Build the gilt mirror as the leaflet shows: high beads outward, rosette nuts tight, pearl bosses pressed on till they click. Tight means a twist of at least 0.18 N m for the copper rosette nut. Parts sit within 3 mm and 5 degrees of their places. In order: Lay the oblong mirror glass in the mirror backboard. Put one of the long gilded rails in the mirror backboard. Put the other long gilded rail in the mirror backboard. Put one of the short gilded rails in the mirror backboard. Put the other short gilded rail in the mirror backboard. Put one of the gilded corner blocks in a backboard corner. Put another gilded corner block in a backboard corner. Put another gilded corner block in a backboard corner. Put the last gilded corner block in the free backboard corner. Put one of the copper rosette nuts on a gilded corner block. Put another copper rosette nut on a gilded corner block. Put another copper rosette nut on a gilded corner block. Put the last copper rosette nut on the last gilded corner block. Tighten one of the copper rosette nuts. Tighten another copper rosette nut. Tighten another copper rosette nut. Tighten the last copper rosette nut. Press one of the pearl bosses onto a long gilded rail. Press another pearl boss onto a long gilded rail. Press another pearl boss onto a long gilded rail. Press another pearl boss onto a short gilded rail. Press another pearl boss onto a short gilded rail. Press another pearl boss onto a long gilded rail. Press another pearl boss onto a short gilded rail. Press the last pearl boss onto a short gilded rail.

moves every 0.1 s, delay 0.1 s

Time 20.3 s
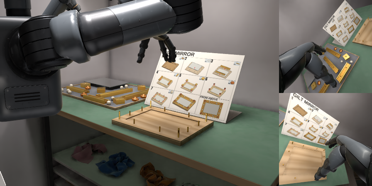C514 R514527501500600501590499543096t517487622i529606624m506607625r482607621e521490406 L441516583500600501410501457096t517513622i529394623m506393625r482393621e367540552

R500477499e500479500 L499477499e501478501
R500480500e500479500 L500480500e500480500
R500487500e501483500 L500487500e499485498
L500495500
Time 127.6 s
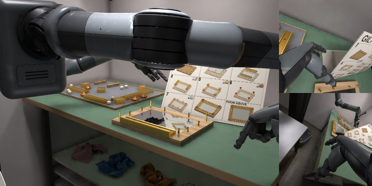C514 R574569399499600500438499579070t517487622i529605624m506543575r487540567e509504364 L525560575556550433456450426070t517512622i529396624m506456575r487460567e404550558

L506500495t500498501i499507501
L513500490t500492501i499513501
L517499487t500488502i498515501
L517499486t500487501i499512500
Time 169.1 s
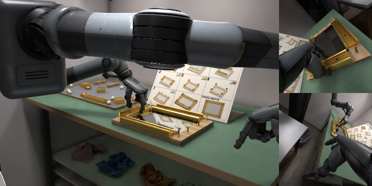C514 R574569399499600500438499579070t517487622i529605624m506543575r487540567e509504364 L498586530503600505412500548025t516483624i526428625m506455563r486457557e390560550

L500502500
L500504500
L500505500t502488498i499511497
L500500500t502487498
Lt502486498i499511498
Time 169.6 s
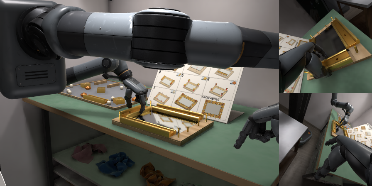C514 R574569399500600500438499579070t517487622i529605624m506543575r487540567e509504364 L498587530504600505412501548025t516483624i526429624m506455563r486457557e390560549

hold
hold
hold
hold
L500499500t502489499i499510498
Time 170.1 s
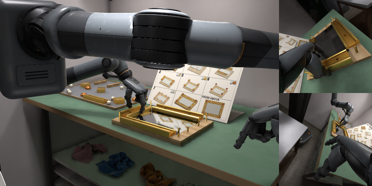C514 R574569399499600500438499579070t517487622i529605624m506543575r487540567e509504364 L498586530503600505412500548025t516483624i526428625m506455563r486457557e390560550

Lt501495499i500504499
Lt500501500i500499500
L500498500t500501500i500499500
L500491500t500502500i500498500
L500483500t500502500i500498500
L499478500t500504500i500495500m500500501r500500501
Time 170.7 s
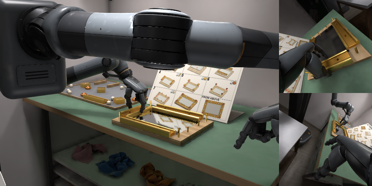C514 R574569399499600500438499579070t517487622i529605624m506543575r487540567e509504364 L498585530503600505412500548027t516484624i526426625m506455563r486457557e391560550

L499478500t501504500i501494500m500501505r500501505
L500486500m500500506r500503506
Lm500500506r500502507
L500499500i500499500m500500506r500501505
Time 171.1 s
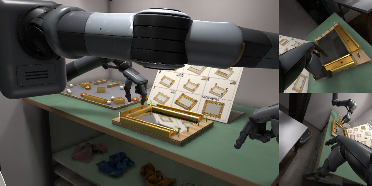C514 R574569399499600500438499579070t517487622i529605624m506543575r487540567e509504364 L498576530503600505412500548034t516488624i527420625m506456567r487459561e393558552

Lm500500505
Lm500500504r500500502
hold
Le499494507
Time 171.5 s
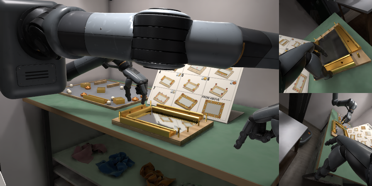C514 R574569399499600500438499579070t517487622i529605624m506543575r487540567e509504364 L498576530503600505412500548035t517489624i527420625m506456574r487460566e393558552

Le497482519
L500500500e496472526
Le497468526
L500500499e498468523
